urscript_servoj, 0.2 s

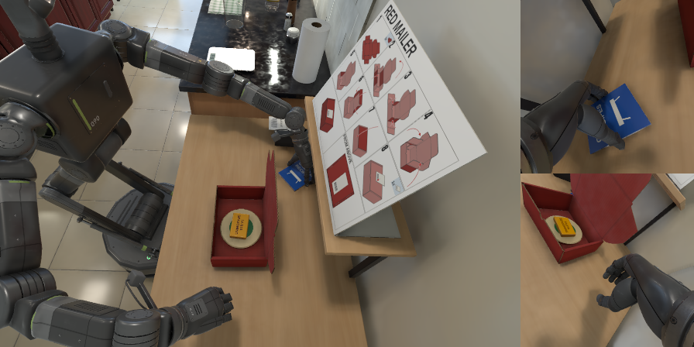R joints 50 54 -24 77 84 -79 -40, 543 -393 942, 4 4 -100, 71 71 5, 35, tips 15 22 125, 21 72 125, 4 71 125, -12 72 122, -28 74 109. L joints 75 12 -73 23 98 -49 -40, 697 149 814, -3 -6 -100, -77 63 -2, 96, tips 16 12 123, 21 -100 126, 4 -99 125, -12 -100 122, -29 -107 101. Torso joints 283. Base. Camera 636 -464 1647, -8 56 -82, 97 25 7
servoj([0.8661, 0.9361, -0.4132, 1.3459, 1.4642, -1.3854, -0.6906]) # right
rq_move(163) # right
set_thumb([0.015, 0.022, 0.125]) # right
set_index([0.021, 0.072, 0.125]) # right
set_middle([0.004, 0.071, 0.125]) # right
set_ring([-0.012, 0.072, 0.122]) # right
set_little([-0.028, 0.074, 0.109]) # right
servoj([1.3097, 0.2132, -1.2656, 0.4052, 1.7091, -0.8617, -0.7010]) # left
rq_move(0) # left
set_thumb([0.016, 0.012, 0.123]) # left
set_index([0.021, -0.100, 0.126]) # left
set_middle([0.004, -0.099, 0.125]) # left
set_ring([-0.012, -0.100, 0.122]) # left
set_little([-0.029, -0.107, 0.101]) # left
set_torso([0.283])
set_base([0.000, 0.000, 0.0000])

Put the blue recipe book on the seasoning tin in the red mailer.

servoj([0.8664, 0.9366, -0.4135, 1.3475, 1.4636, -1.3857, -0.6891]) # right
set_index([0.021, 0.071, 0.125]) # right
set_middle([0.003, 0.071, 0.125]) # right
servoj([1.2933, 0.2757, -1.2963, 0.5419, 1.6732, -0.8368, -0.5966]) # left
rq_move(38) # left
set_thumb([0.015, 0.001, 0.126]) # left
set_index([0.021, -0.098, 0.127]) # left
set_middle([0.004, -0.096, 0.125]) # left
set_ring([-0.012, -0.099, 0.122]) # left
set_little([-0.028, -0.107, 0.101]) # left
set_base([0.000, 0.000, -0.0001])
